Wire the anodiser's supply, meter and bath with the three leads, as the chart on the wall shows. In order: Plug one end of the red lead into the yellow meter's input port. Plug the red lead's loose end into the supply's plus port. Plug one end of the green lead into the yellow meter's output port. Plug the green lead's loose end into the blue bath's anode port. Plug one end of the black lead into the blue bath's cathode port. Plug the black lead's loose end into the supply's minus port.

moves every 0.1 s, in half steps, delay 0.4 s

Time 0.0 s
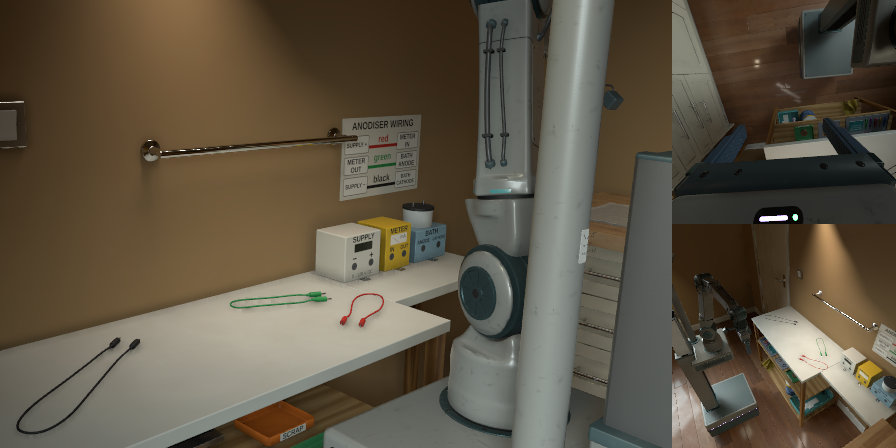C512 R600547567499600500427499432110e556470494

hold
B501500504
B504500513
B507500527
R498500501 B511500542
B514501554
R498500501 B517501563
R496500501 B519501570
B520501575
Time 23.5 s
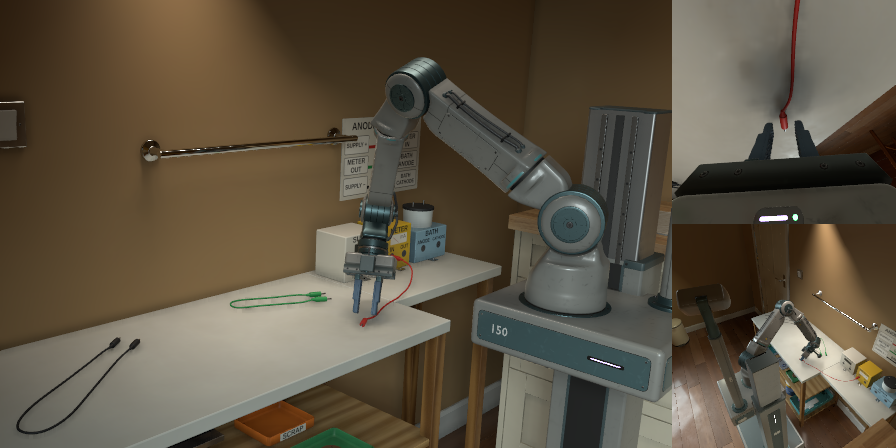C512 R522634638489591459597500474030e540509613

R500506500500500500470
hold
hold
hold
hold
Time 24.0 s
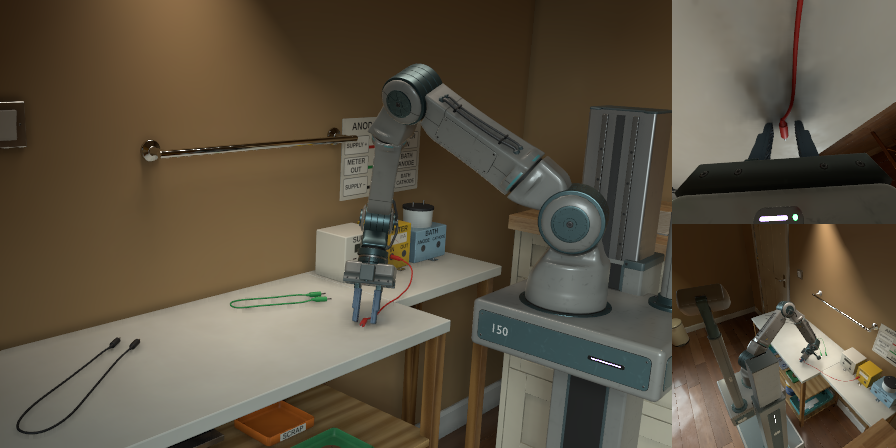C512 R522637638489591459597500474030e539511614

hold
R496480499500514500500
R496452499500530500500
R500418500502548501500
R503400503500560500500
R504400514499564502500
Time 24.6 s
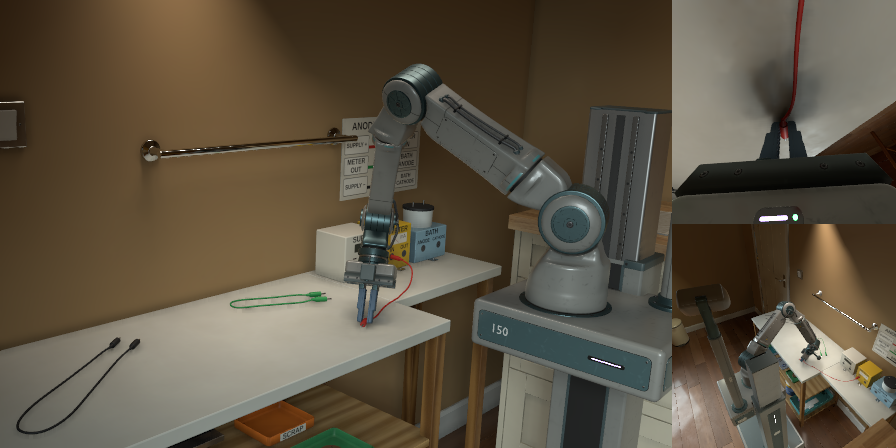C512 R522637638489590459596500474011e539511614

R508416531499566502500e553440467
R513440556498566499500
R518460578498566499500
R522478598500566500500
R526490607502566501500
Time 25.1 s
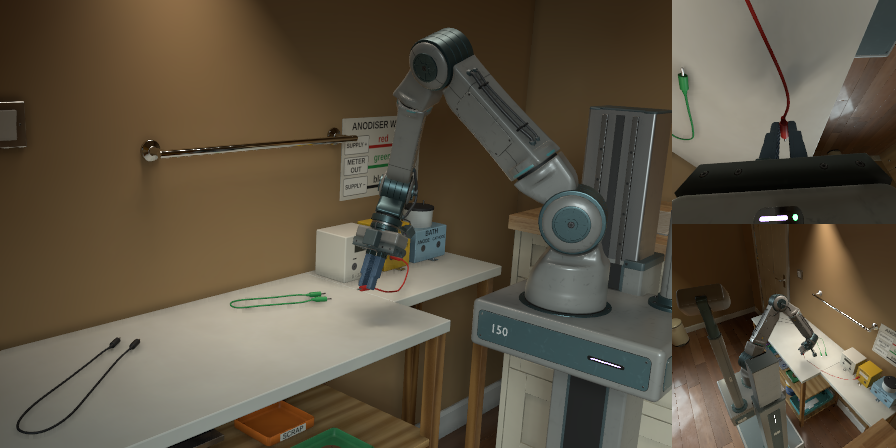C512 R523615640470590469573501432011e551494607

R527494611500566500500
R526494613499566502500
R527494611501566502500
R525494609502566501500e484524520
R525492609502566501500
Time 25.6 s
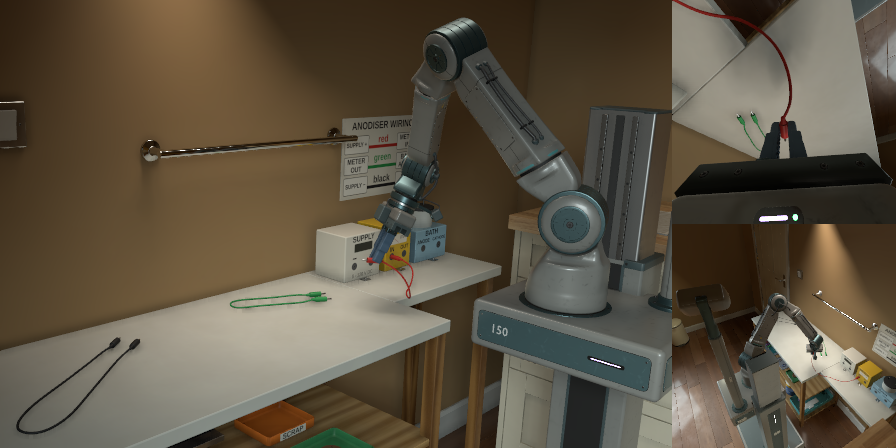C512 R529608662458590491521500402011e557490608

R525494611502566501500
R527502611500564500500
R522514606500558500500
R514540589502542501500
R508564569502526501500
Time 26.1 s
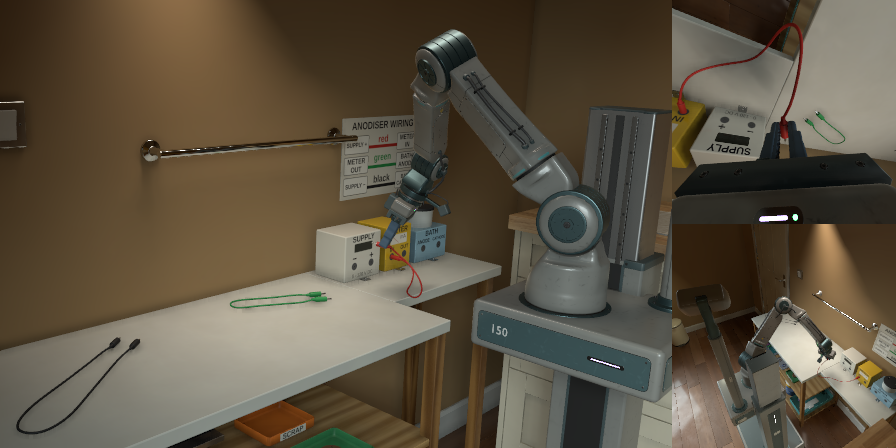C512 R536606692460590516462500407011e555495615

R502578551
R499576539e485566548
R500566529e489558539
R500554521500500500500e494544529
R499530512e500524516
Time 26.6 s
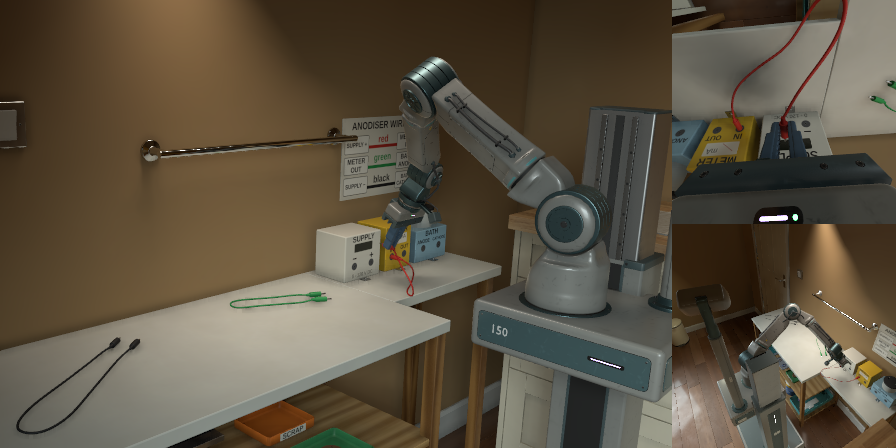C512 R540616715469590530430499429011e549508626

R501510504
hold
hold
hold
hold
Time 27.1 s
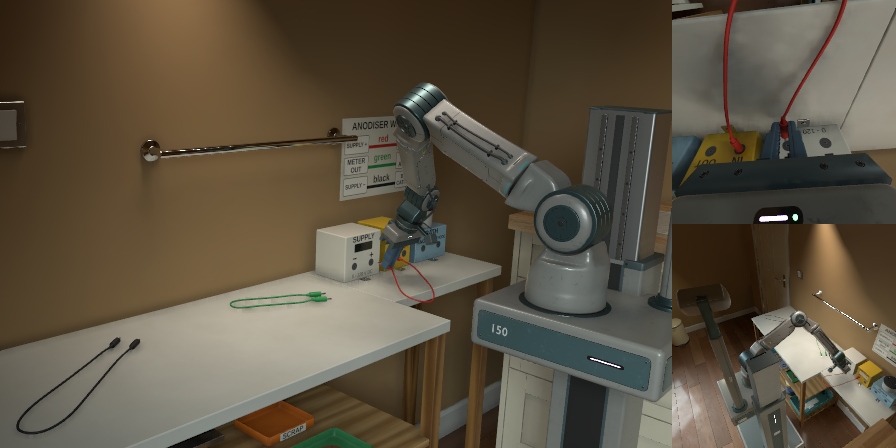C512 R540629721469590530430499429011e547521635

R498500499
hold
R499498498
hold
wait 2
R495502505497500495500
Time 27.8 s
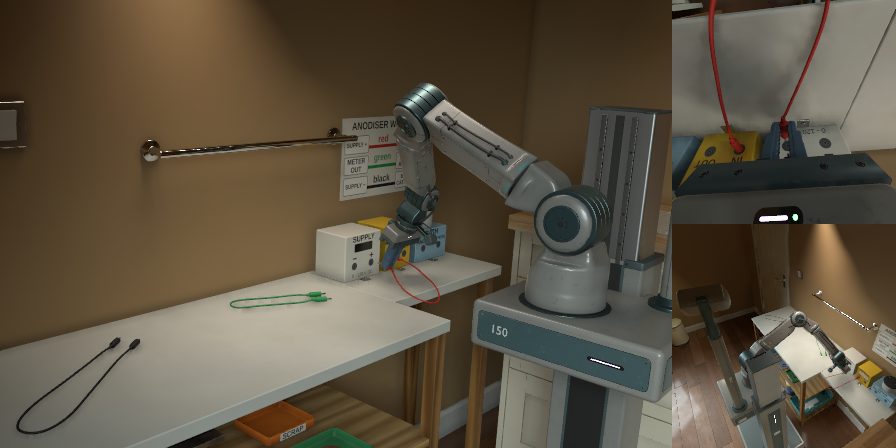C512 R540629721469590530430499429011e547521635

R490502507492500492500
R487502509491500489500
R489500509493500490500
R495500505496500493500
hold
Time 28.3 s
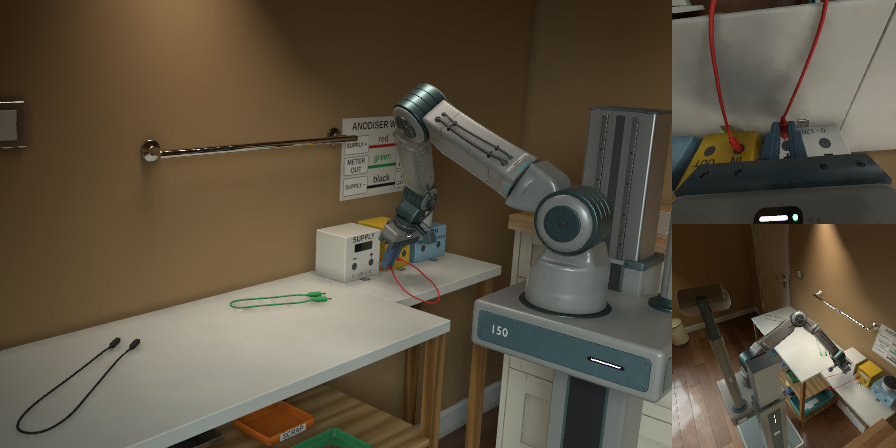C512 R540629721471591529430500429011e547522635

hold
hold
R494498507499498502500
R489498511
R486498513
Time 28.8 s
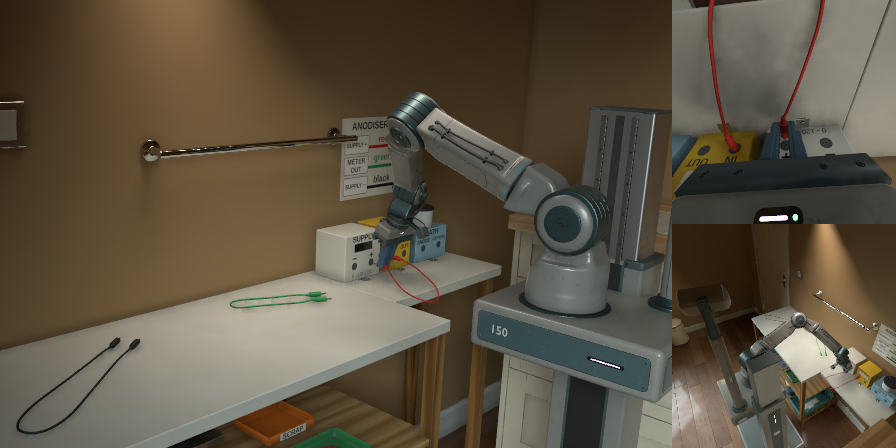C512 R538629723477594524430501429011e544526635

R486500513
R486500515
R483500516
R480500519
R478500521501500502500
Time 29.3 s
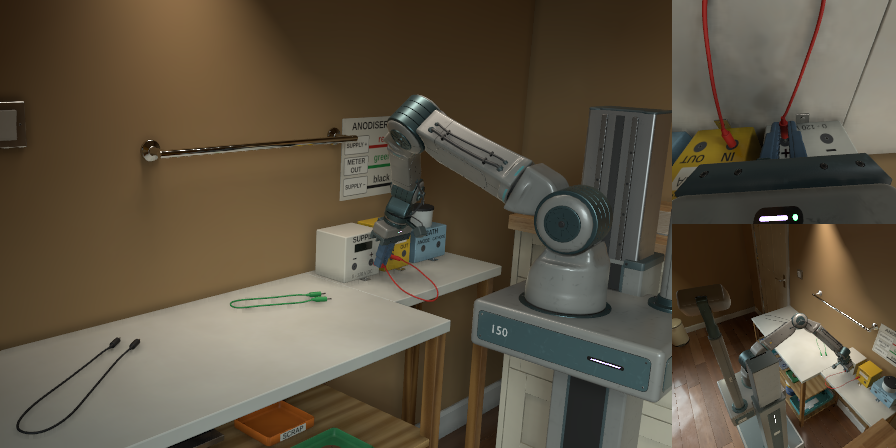C512 R536629725476594524430500428011e544527636

R481500517
hold
R481500515
hold
hold
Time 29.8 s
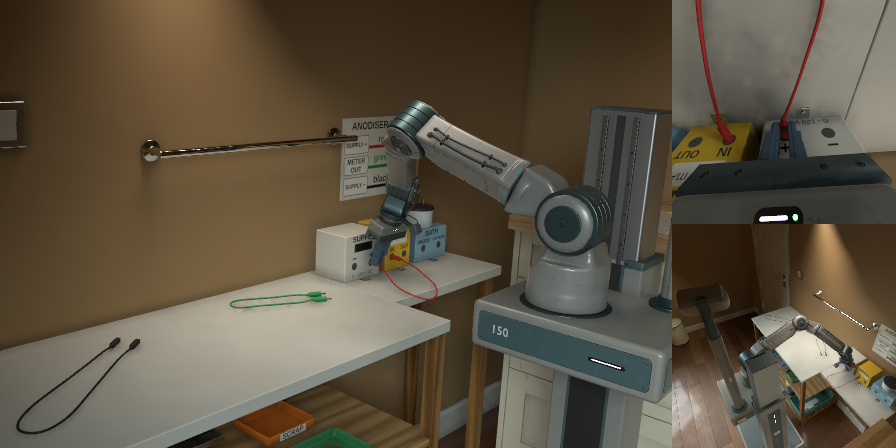C512 R534629727477595521430499428011e544531637

R487500511
R492500506
R497500503
R500498500
R502498499
hold
R502498499
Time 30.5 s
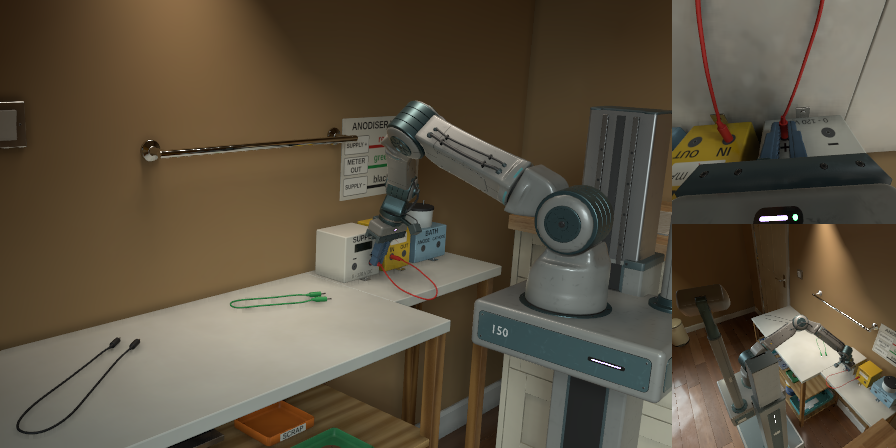C512 R534629727477595522430499428011e544530637

hold
R502498499500500500519
hold
hold
hold
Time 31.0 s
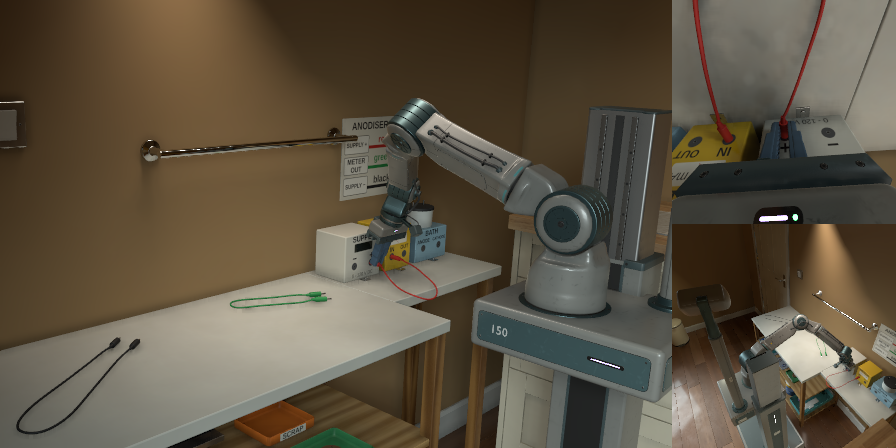C512 R534629727475594523430499428011e544529637

R501496498
R508476494
R516454488
R521438483
R519432476500504500500
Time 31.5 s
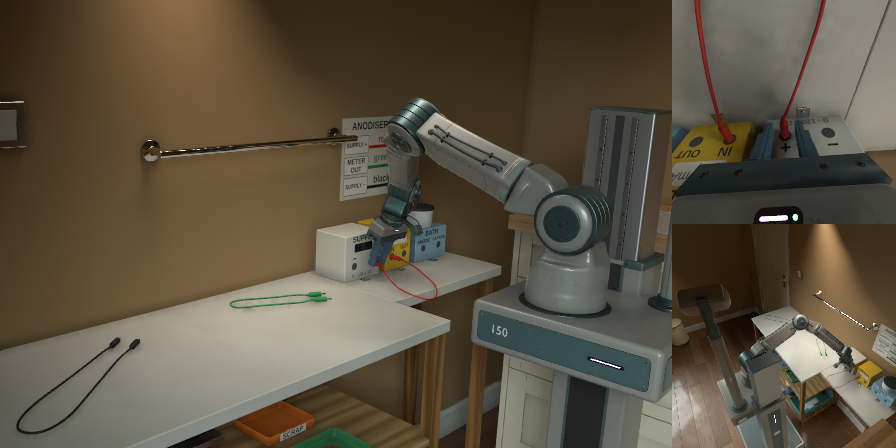C512 R534629727475594523430499428030e544529637

R510430463500516500500e492446446
R500434450502528501500e479450428
R478456438502544501500
R463480431501556502500
R454492429502562501500
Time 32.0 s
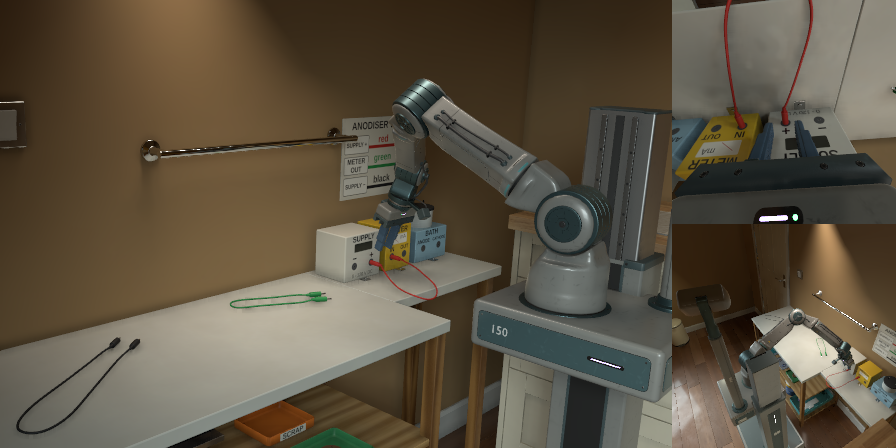C512 R538615723476594524429499430030e546519632

R453492431502564501500
R455492431504566501500e441544392
R455492431504564501500e445556393
R455494429502564501500e452566399
R455494431502564501500
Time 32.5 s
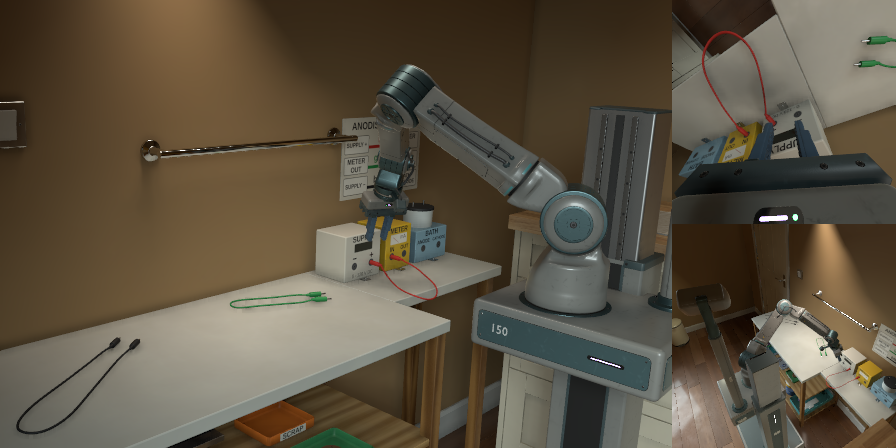C512 R530607706488593534405500468030e536512610

R454496433502564501500
R453500437502564501500
R453514445502566499500
R450528455502566499500e479580488
R449542467502564499500e482580514
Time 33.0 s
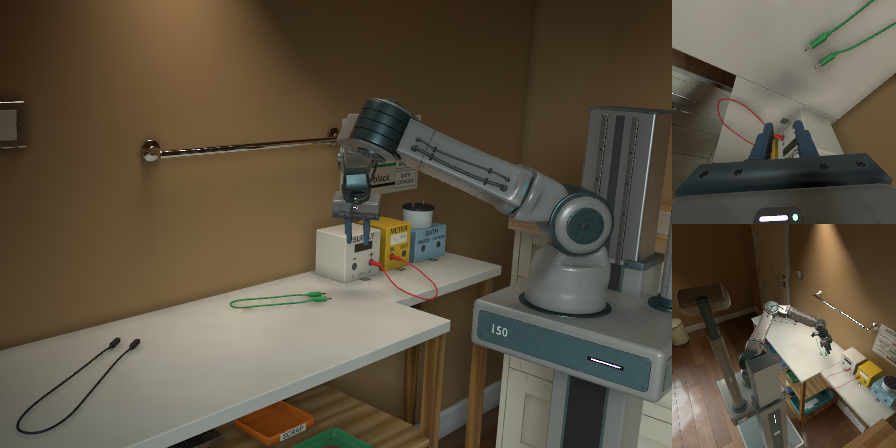C512 R518605688509593537403500525030e523526583

R448552477502564499500e488572536
R449558483500562500500e491568556
R450556486500558500500
R462546487500546500500
R476532491500534500500
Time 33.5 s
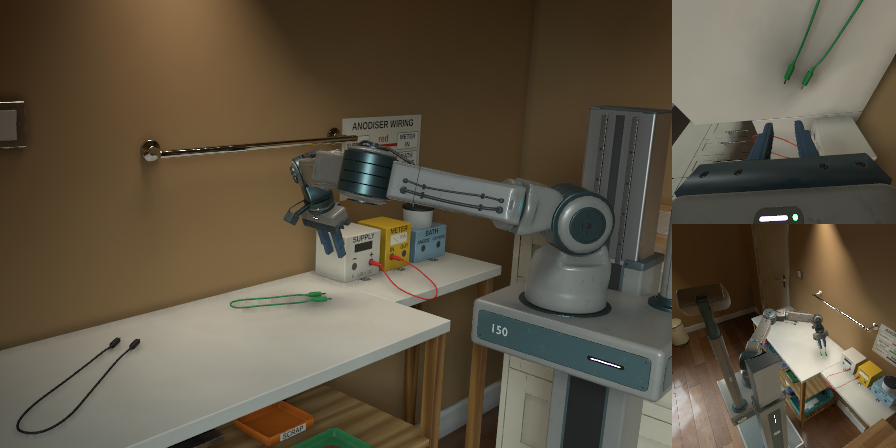C512 R505611676530591527433500574030e517545576

R487514496
R496504499501506502500
hold
R500500500500500500500
R499500502
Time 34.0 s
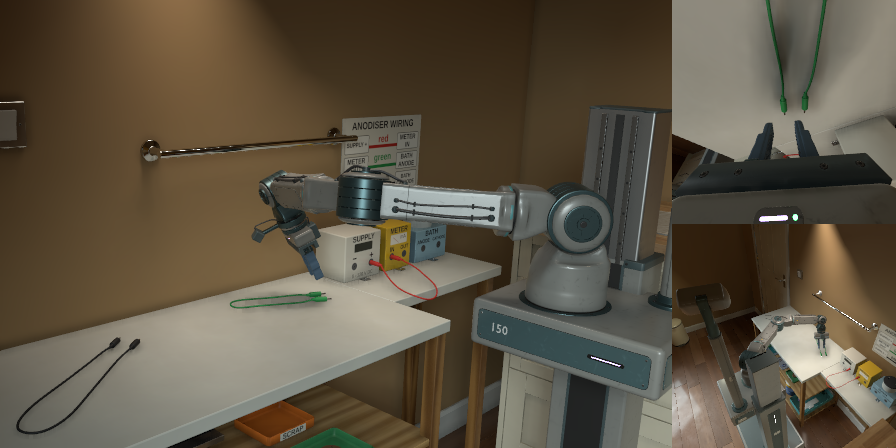C512 R495622673540591513469501595030e517559589

hold
R500504500
R504526501500498500500
R509552505500496500500
R509560505500494500500
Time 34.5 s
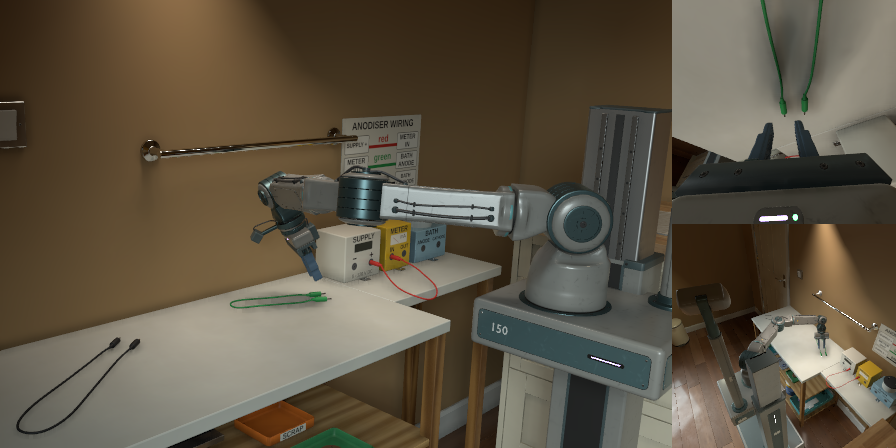C512 R495623674540591512470500595030e517559590

R510552503
R508542502e500530500
R504532501
R502518501
hold
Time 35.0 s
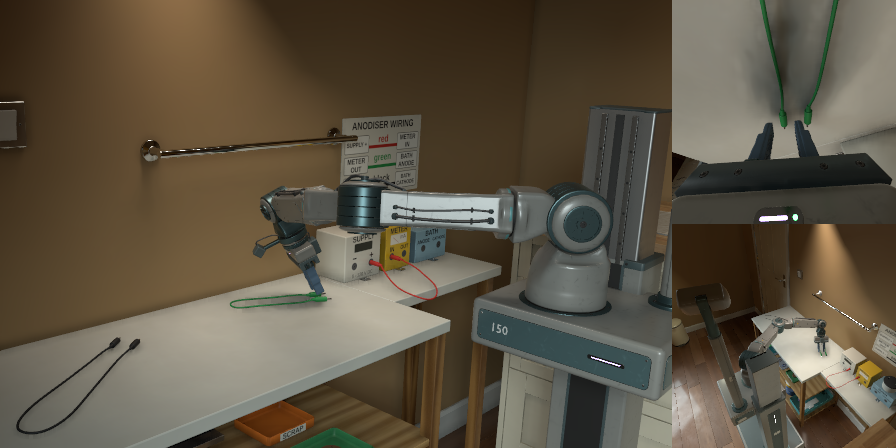C512 R496633674540591513467500594030e517563590

hold
hold
R500506500500500500470
hold
hold
hold
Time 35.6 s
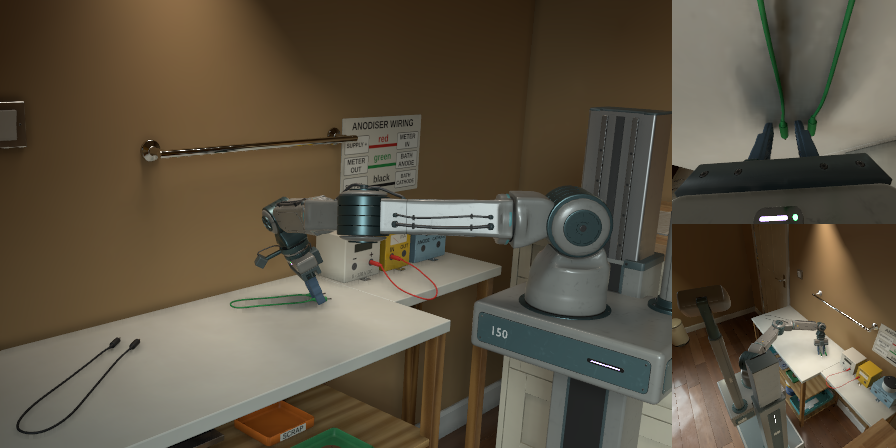C512 R497638674540591514467500594030e517567591

hold
hold
R503476497502486501500
R508444494502470501500
R513406491502454499500
R520388495501444498500e502428426
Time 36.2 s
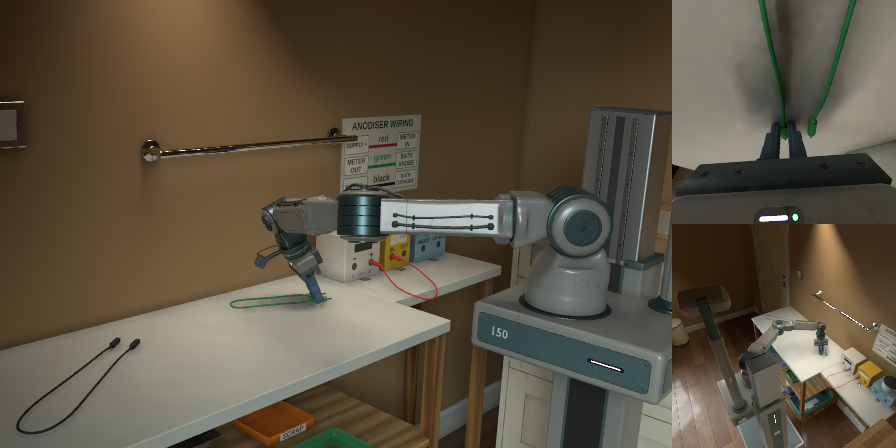C512 R497638674540591513467501594011e517567591

R531394509501436498500e508420434
R548416528501434496500e512422456
R567446558503434497500e514422494
R581472581503434497500e516424525
R588486593502436499500e522418556
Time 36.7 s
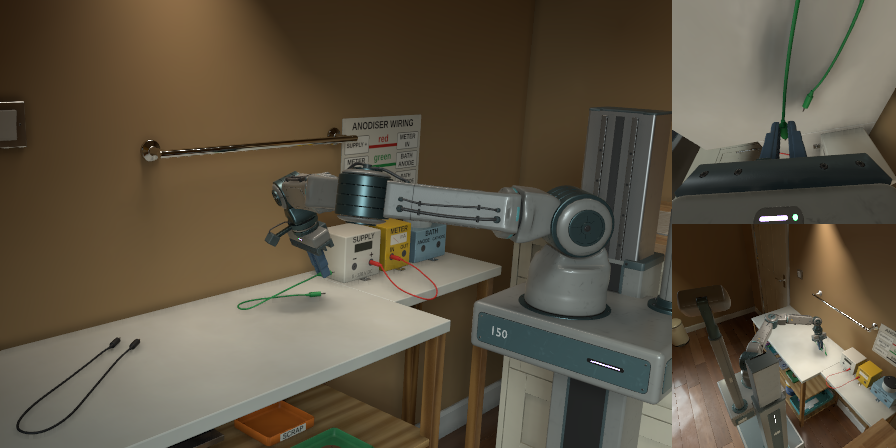C512 R501618673532591527436500577011e516555578

R591492596501436498500e532406584
R593494597501436498500e550396610
R593496597502434499500e570394628
R594496595502434499500e589404641
R592494594502434499500e599424642
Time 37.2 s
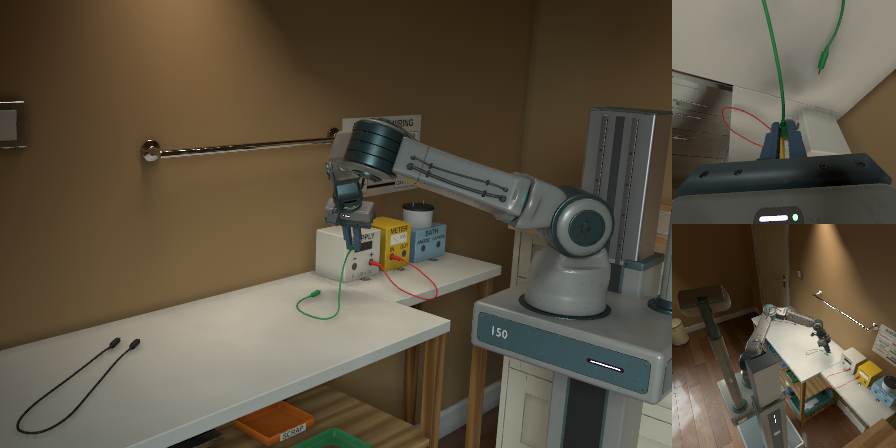C512 R520608691512590543404499528011e520534578

R591494596501434498500e600456640
R589496596500434500500e596484633
R587504595502438501500e589512627
R580516591502444501500e579536618
R557542576502458501500e557556599
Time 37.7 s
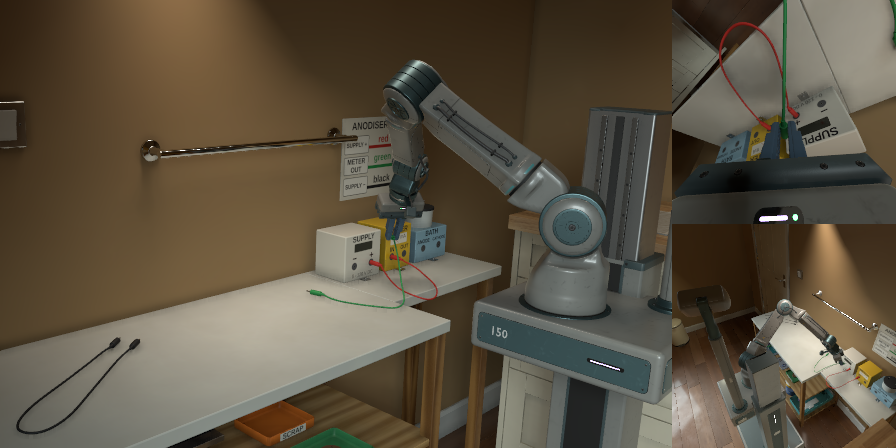C512 R544607715486589544404500470011e540510611

R531564561500476500500
R510576546500490500500
R502576538
R500568529
R498554520
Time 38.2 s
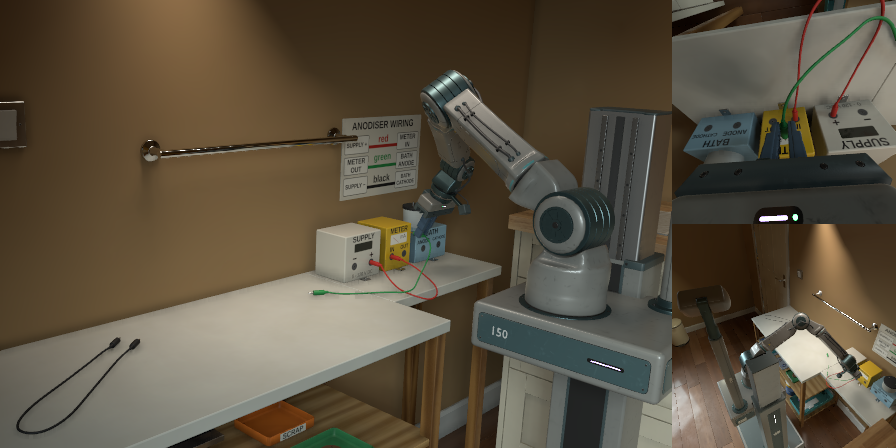C512 R564613738467588533428500430011e561514642

R499530512
hold
hold
hold
R494496507
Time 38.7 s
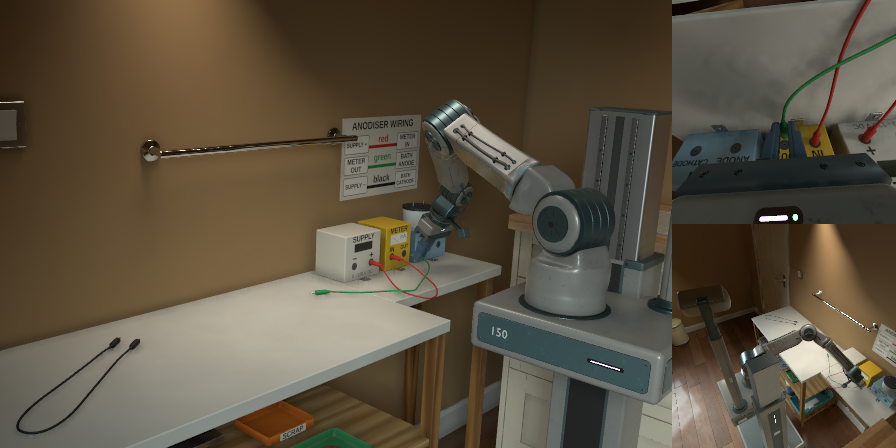C512 R564630746466588532430499428011e565530654

R488494513
R486494515
R488498513
R488498513502500501500
R488500513
R484500514
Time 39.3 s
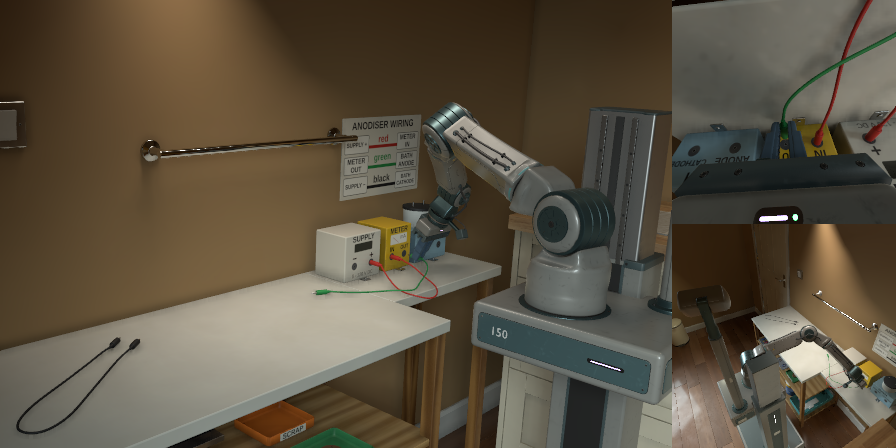C512 R563629748466588532430500429011e565532655

R483500516
R481500517
R478500519
R481500517
R482498514
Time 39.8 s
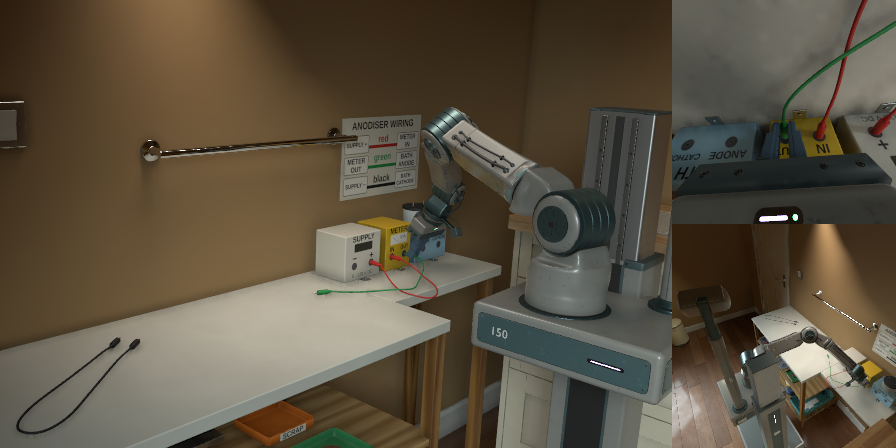C512 R560629751466588533430500429011e564535656

hold
hold
R487498509
R492498506
R498498501
R501498498e497496497
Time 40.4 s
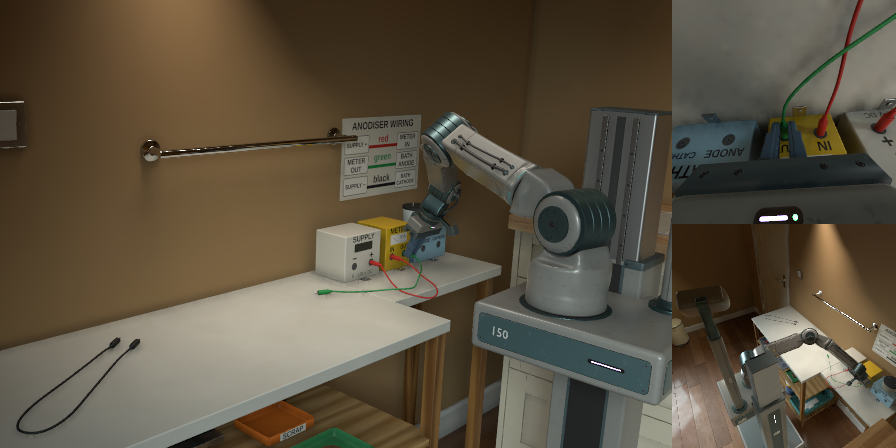C512 R559629752467589531430499429011e564537656

R503498497
R503498497
hold
hold
R503498497500500500519
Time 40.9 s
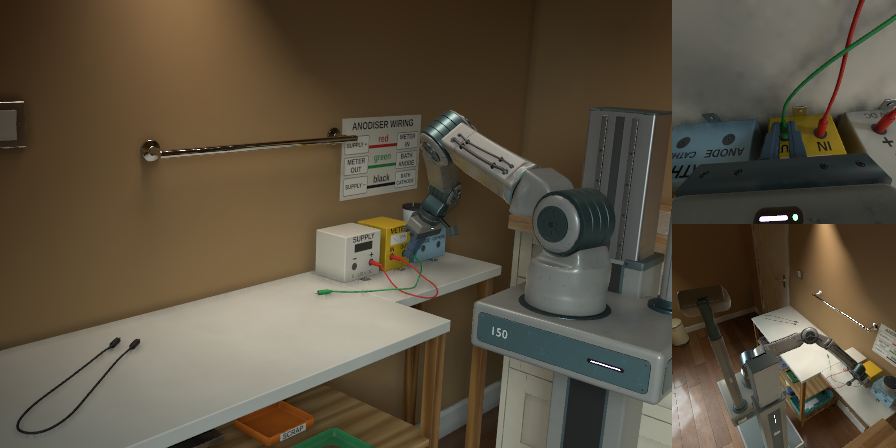C512 R559629752467588533430500429011e564536656

hold
hold
hold
R503488497
R511464489
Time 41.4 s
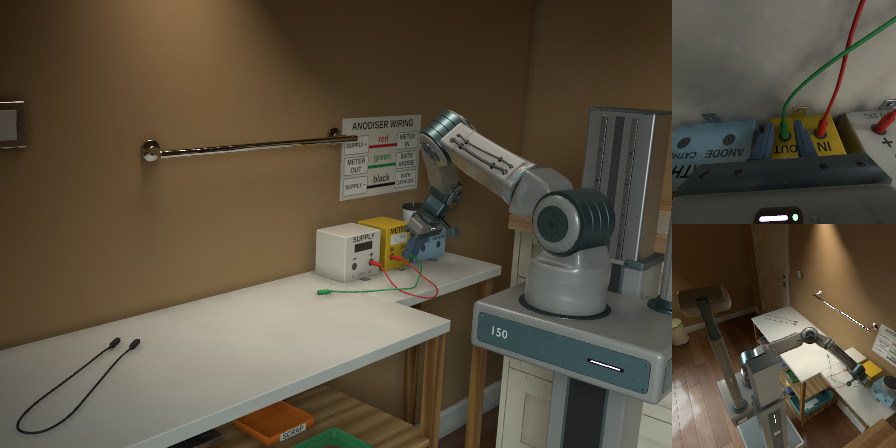C512 R559629752467588533430500429030e564536656

R518442482
R521430479
R512430466500494500500
R496432447498484499500
R472446423499474498500e485438450
R445470406499464498500e476446445
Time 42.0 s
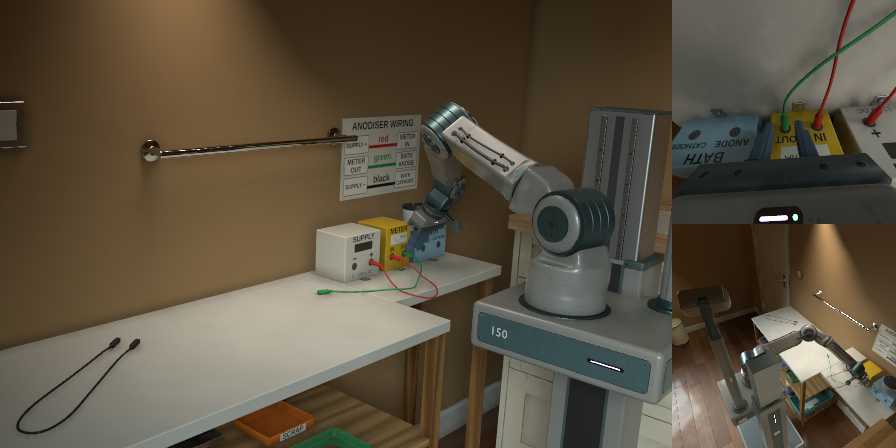C512 R561623750466588533430500429030e564530654

R425488396499456498500e476454445
R420492392499454498500e480458447
R422492393499454498500e480462447
R424492393497454497500e481466449
R423492395497454497500e483470450
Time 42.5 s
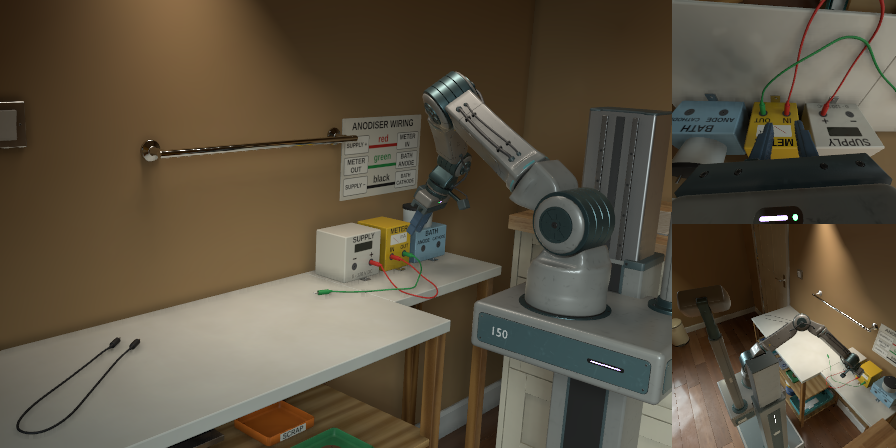C512 R557608734462588527443501418030e562514643

R423496397499454498500e483476450
R414508405499454498500e475492462
R405528423499450498500e466516480
R403552448499450498500e458546503
R404572473501454498500
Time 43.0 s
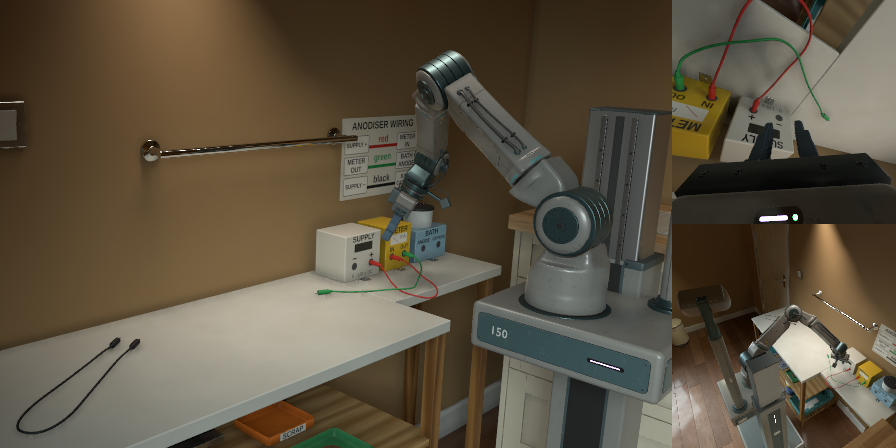C512 R536606707456590509481501402030e556504629

R416570489500462500500
R437554495500472500500
R465532498500482500500
R485512500
R498502501
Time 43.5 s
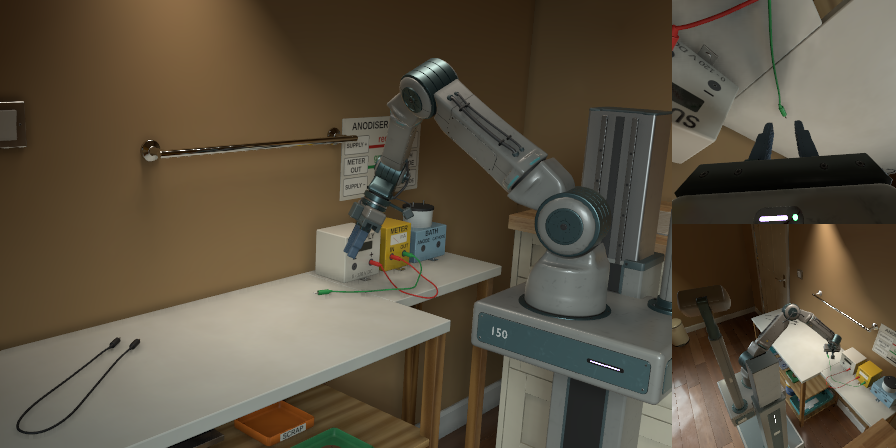C512 R512615690459591490524500403030e547511625

hold
hold
hold
R492526498500496500500
R487552496500490500500
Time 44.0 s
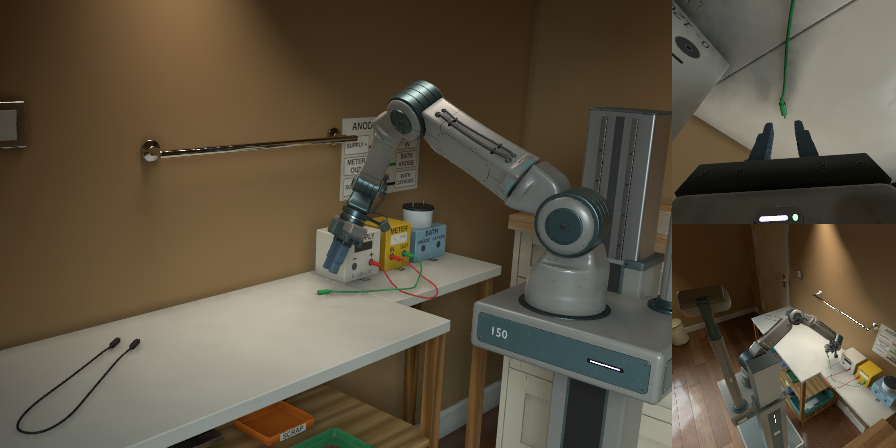C512 R502623689461591484538500408030e543520628

R487562496500490500500
R490550497500494500500
R495538496
R497532497
hold
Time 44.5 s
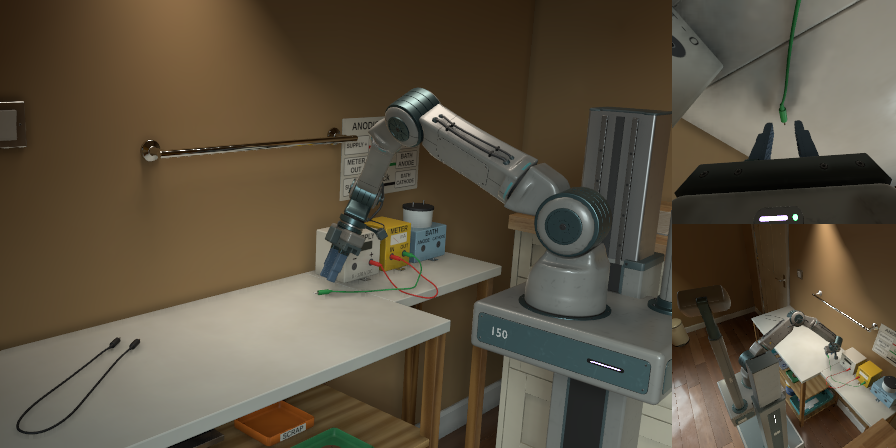C512 R501630689462591482542500409030e542524630

R501506498
hold
hold
R500506500500500500471
hold
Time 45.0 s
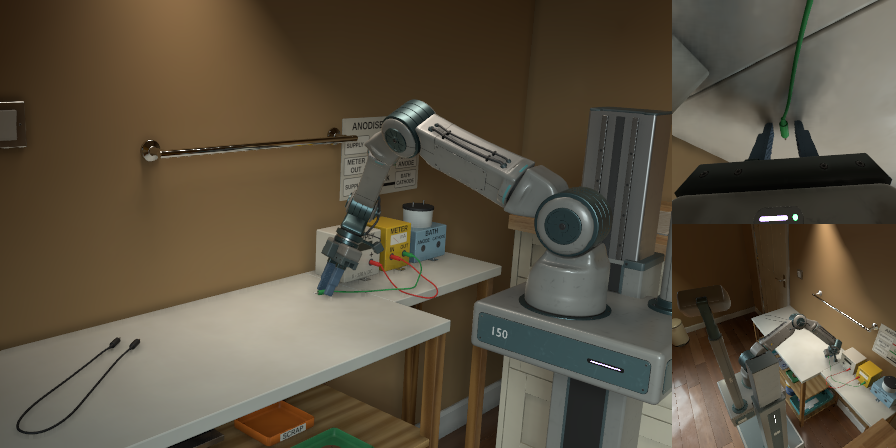C512 R500637689462591482544500410030e541530633

R499506502
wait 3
R502480499500508500500e496484484
R505450495500516500500
R513412491500524500500
R524392496500532500500
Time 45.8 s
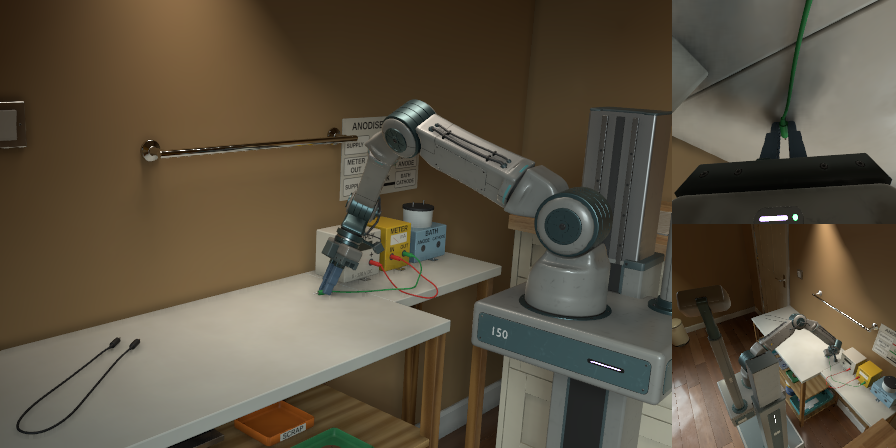C512 R500637688462590481544500410011e541530633

R543394516500540500500
R563410536500542500500
R581442560500540500500
R591470575500538500500e527486522
R595490583500536500500e524502534
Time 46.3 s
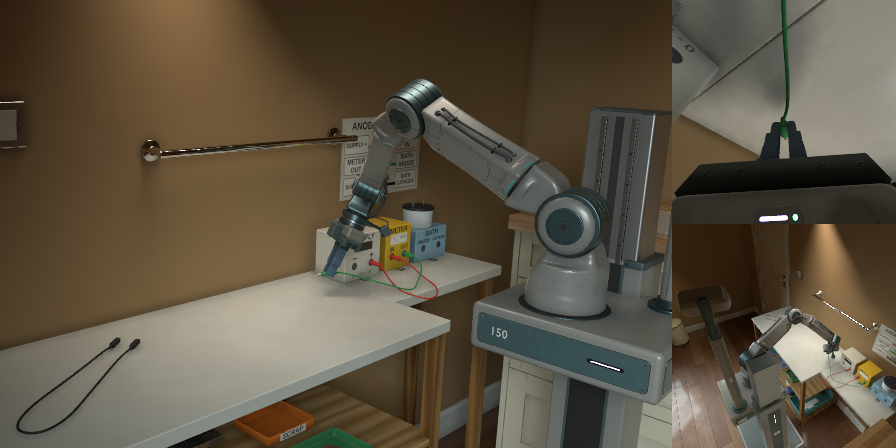C512 R502622687459590488528500404011e543516625

R595494583500534500500e524508540
R595494585500534500500
R595494585500534500500
R593496584500534500500
R593496582500534500500
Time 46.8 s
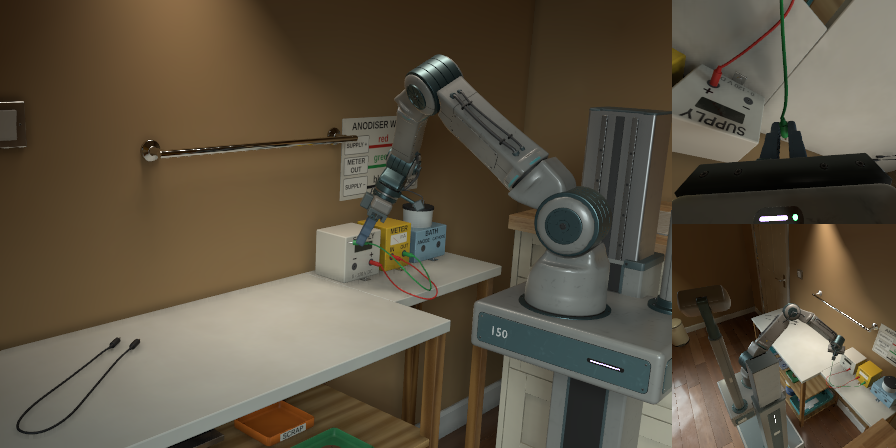C512 R523608702457590503493500400011e552507627

R593494584502534501500e527526545
R593494584502534501500
R593496582501534498500
R593498584500534500500
R585508582502530501500
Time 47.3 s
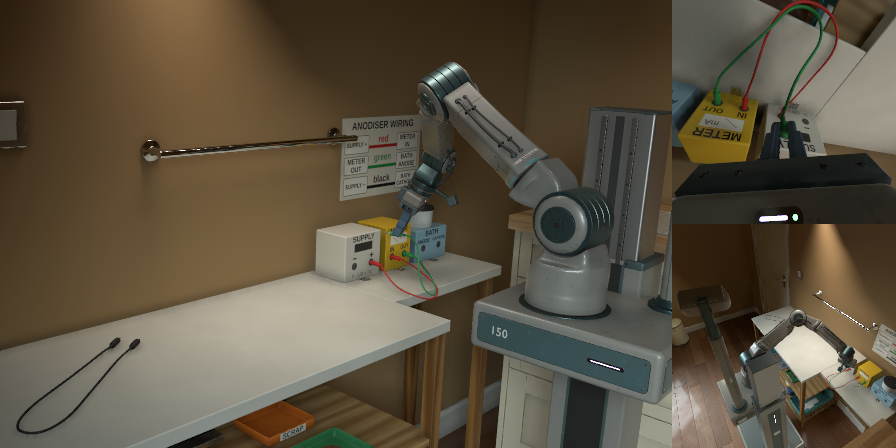C512 R548607724460590515463499407011e560511639

R574524577502526501500
R550546566502518501500e526564547
R526564555500512500500
R509574542
R501572534
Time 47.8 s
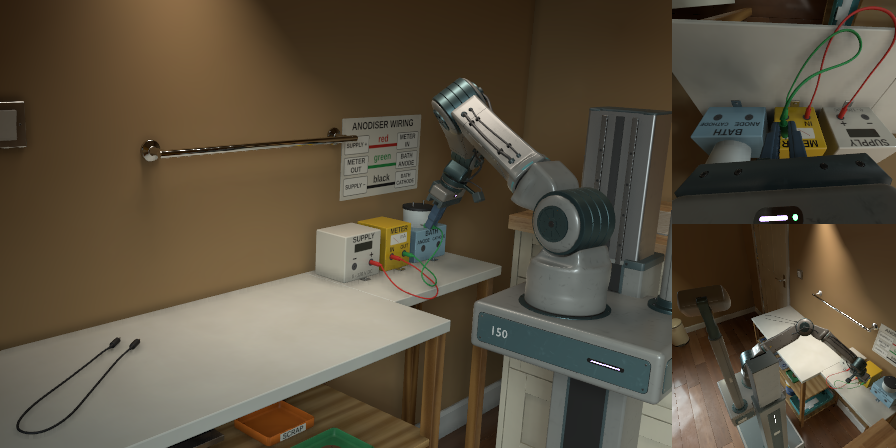C512 R573607746467590527437500423011e569520651

R499562527
R498548522
R501528513
hold
hold
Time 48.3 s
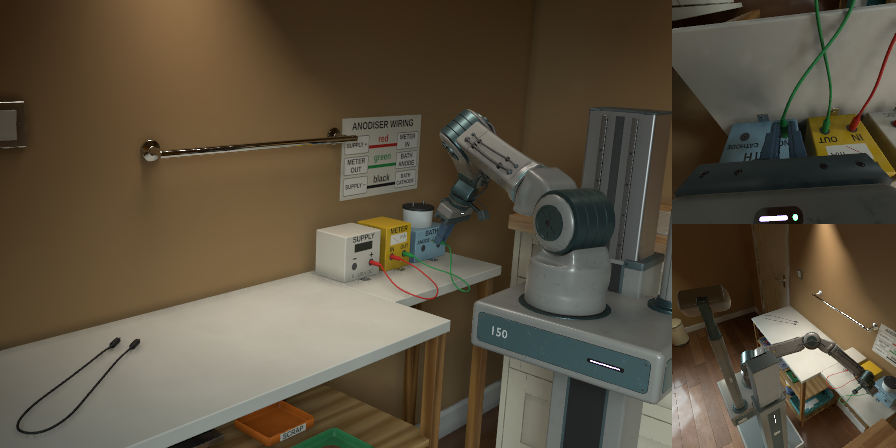C512 R580622759469591530429499429011e576537662

hold
R492498508
R484496514502498501500
R481498515
R486500513
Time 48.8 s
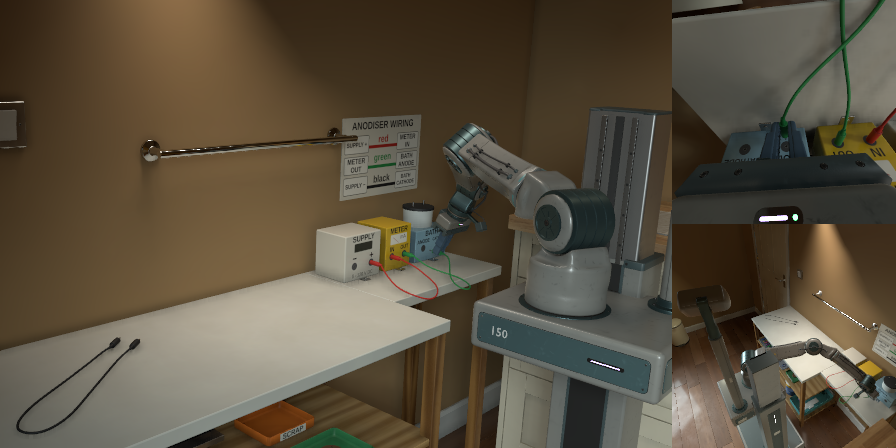C512 R580629762469590530430500429011e578543665

R489500511
R486498513
R484498514
R479498517
R476498518
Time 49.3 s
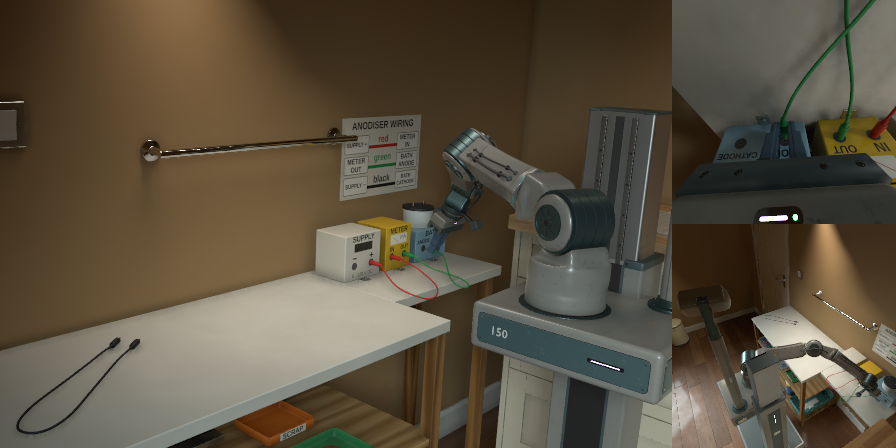C512 R577629765469590530430500428011e579546666

R474498518
R475498516
R480498513
hold
R480498513
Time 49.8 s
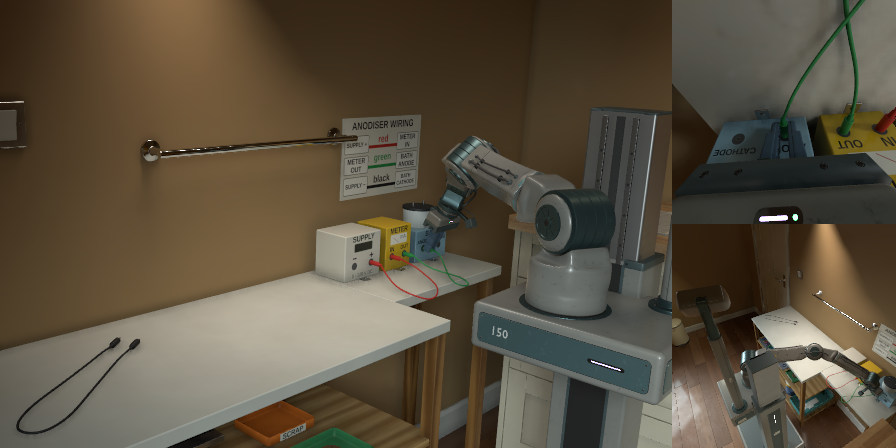C512 R574629769470591529430500429011e581551667

hold
R485498510
R490498506
R496498501
R499498498
R499498498
R501498498
hold
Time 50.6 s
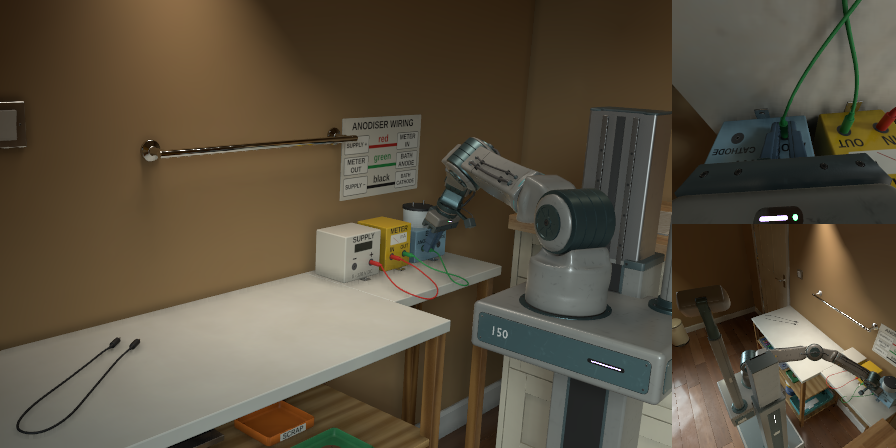C512 R574629769470591529430500429011e581551667

hold
R501498498500500500520
hold
hold
hold
